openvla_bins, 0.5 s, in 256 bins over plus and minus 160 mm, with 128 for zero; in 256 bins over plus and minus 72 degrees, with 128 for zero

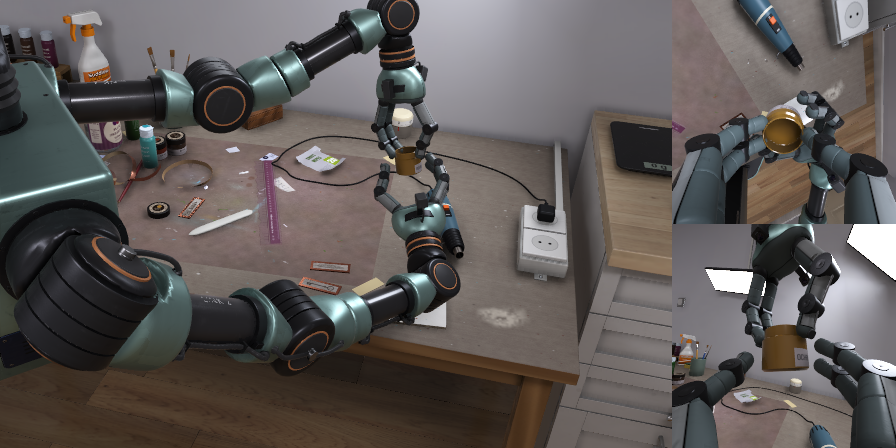R 128 -100 1282, -11 -85 52, 99 -14 -3, 62, tips 0 -40 145, 12 39 147, -12 39 147. L 125 -132 1270, 14 90 40, 77 15 -61, 33, tips 0 26 145, 12 -24 147, -12 -25 147. Camera 1627, 4 -82 -57

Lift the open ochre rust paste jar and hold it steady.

128 128 126 128 128 128 104 128 132 128 128 124 128 128 124 128 128 128 128 128 128 128 37 128 128 128 128 128 128 128 128 128
